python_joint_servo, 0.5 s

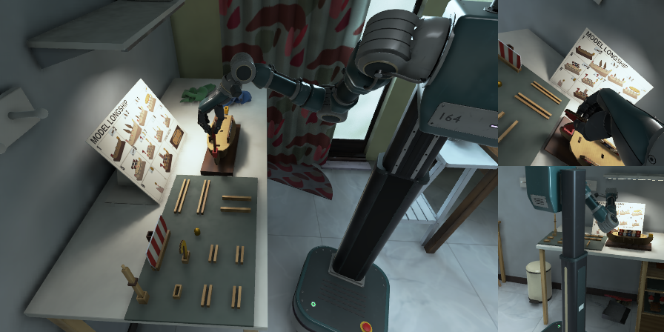R joints -40 11 86 117 46 -80 6, 47 -595 211, 3 5 -100, 43 -90 -3, 1, tips 17 42 123, 21 58 123, 5 57 122, -12 67 121, -27 69 109. Torso joints 796. Base. Camera 653 -196 695, -68 -30 -67, -41 91 1
arm.servo_j([-0.707, 0.198, 1.494, 2.049, 0.803, -1.402, 0.106])
arm.gripper.move(0.001)
arm.move_thumb(0.017, 0.042, 0.123)
arm.move_index(0.021, 0.058, 0.123)
arm.move_middle(0.005, 0.057, 0.122)
arm.move_ring(-0.012, 0.067, 0.121)
arm.move_little(-0.027, 0.069, 0.109)
torso.move(0.796)
base.move(0.000, 0.000, 0.000)

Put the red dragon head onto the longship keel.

arm.servo_j([-0.715, 0.196, 1.510, 2.008, 0.823, -1.380, 0.071])
arm.gripper.move(0.000)
arm.move_thumb(0.018, 0.059, 0.116)
arm.move_index(0.021, 0.050, 0.120)
arm.move_middle(0.005, 0.051, 0.119)
base.move(0.000, 0.000, 0.001)
